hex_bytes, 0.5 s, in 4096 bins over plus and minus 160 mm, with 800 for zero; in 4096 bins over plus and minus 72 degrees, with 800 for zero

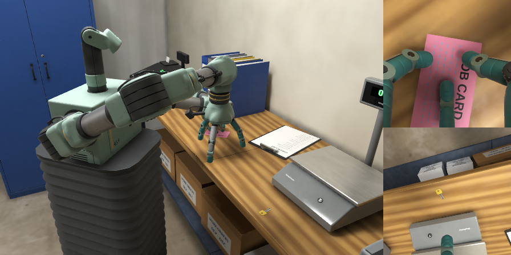R 78 464 837, 0 100 0, 35 0 94, 142, tips 0 -82 147, 71 41 147, -71 41 147. L 148 709 1461, 56 82 -10, 24 -29 -93, 37, tips 0 27 146, 23 -13 147, -22 -13 146. Camera 737, 0 43 90, 100 1 0

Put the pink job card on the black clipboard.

8008008008008008000008008008008008008008008008004C17F96087E68287FCB078008008008008008007E17F3803
